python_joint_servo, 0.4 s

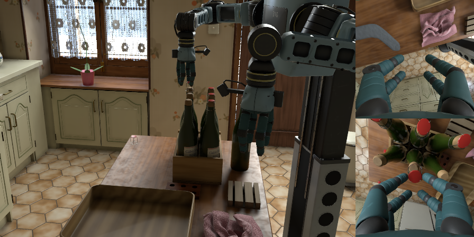R joints 82 67 -88 132 84 -88 -28, 359 -215 368, 0 0 -100, -5 100 0, 25, tips 18 -20 131, 19 22 131, -19 13 129, -19 -13 129. L joints 112 110 -109 127 -95 96 -104, 308 440 393, 0 0 -100, -52 -85 0, 38, tips 19 27 131, 19 -27 131, -19 -27 131, -19 26 131. Torso joints 869. Base. Camera 584 1169 724, -13 -93 -34, -99 14 1
right.servo_j([1.433, 1.172, -1.530, 2.303, 1.467, -1.544, -0.487])
right.gripper.move(0.025)
right.move_thumb(0.018, -0.020, 0.131)
right.move_index(0.019, 0.022, 0.131)
right.move_middle(-0.019, 0.013, 0.129)
right.move_ring(-0.019, -0.013, 0.129)
left.servo_j([1.957, 1.925, -1.894, 2.211, -1.651, 1.680, -1.820])
left.gripper.move(0.038)
left.move_thumb(0.019, 0.027, 0.131)
left.move_index(0.019, -0.027, 0.131)
left.move_middle(-0.019, -0.027, 0.131)
left.move_ring(-0.019, 0.026, 0.131)
torso.move(0.869)
base.move(0.000, 0.000, 0.000)

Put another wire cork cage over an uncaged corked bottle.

right.servo_j([1.404, 1.187, -1.547, 2.293, 1.440, -1.509, -0.509])
right.gripper.move(0.011)
right.move_thumb(0.018, -0.014, 0.130)
right.move_index(0.019, 0.014, 0.129)
left.move_index(0.019, -0.028, 0.131)
left.move_middle(-0.019, -0.026, 0.131)
